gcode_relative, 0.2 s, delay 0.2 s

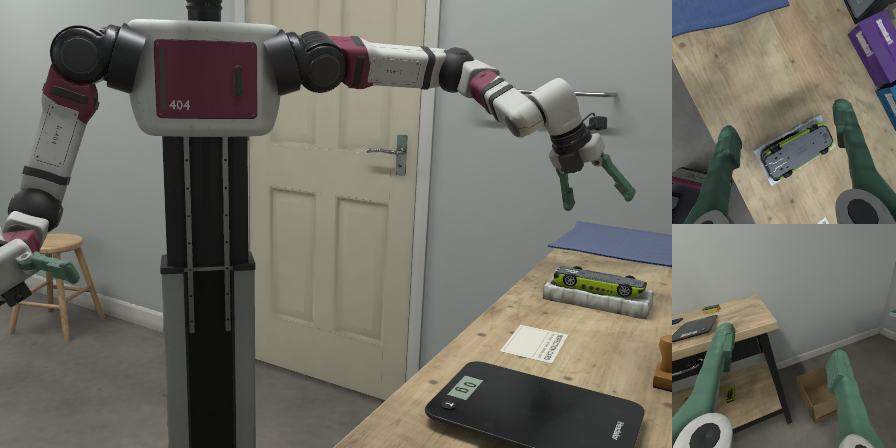R 523 -234 1023, 88 47 -7, 40 -81 -42, 100. L 280 708 1078, -1 54 -84, 81 50 31, 100. Camera 1306 -39 1295, -95 23 -23, 23 97 2

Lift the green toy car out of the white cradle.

T2 G91 G1 X5.6 Y-5.1 Z-10.0 A1.7 B1.9 C-8.1 S100.0
